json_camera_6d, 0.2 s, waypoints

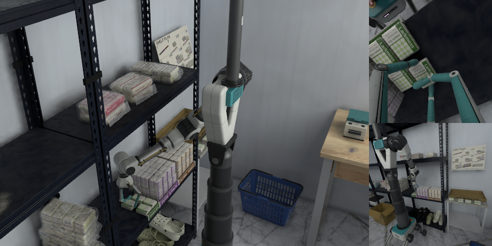R -307 442 2133, 0 87 49, -100 1 -1, 68, tips 0 -41 200, -31 -18 157, -37 24 200. Base. Camera 2117, 0 -87 -49
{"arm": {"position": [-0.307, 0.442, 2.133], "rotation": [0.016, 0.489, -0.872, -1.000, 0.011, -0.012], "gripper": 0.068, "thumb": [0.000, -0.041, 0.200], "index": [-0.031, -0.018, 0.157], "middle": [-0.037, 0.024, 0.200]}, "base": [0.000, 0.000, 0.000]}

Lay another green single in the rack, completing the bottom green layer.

{"arm": {"position": [-0.307, 0.443, 2.134], "rotation": [0.016, 0.488, -0.873, -1.000, 0.013, -0.012], "gripper": 0.079, "thumb": [0.000, -0.050, 0.200], "index": [-0.031, -0.017, 0.157], "middle": [-0.050, 0.032, 0.200]}, "base": [0.000, 0.000, 0.000]}
